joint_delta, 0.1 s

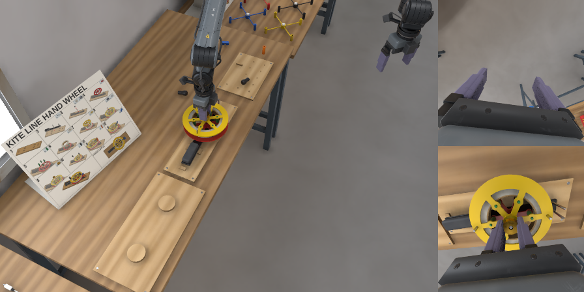R joints 22 57 -63 39 -44 5 17, 290 -650 913, 1 0 -100, -75 66 -1, 27. L joints 16 -10 -31 84 0 -103 32, 463 -18 1119, 0 0 -100, 0 100 0, 94. Torso joints 743. Base. Camera 1260 -938 2097, -55 20 -81, 34 94 0

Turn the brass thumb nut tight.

R503486505475503503512473 L501499500499500501500500 B500500500
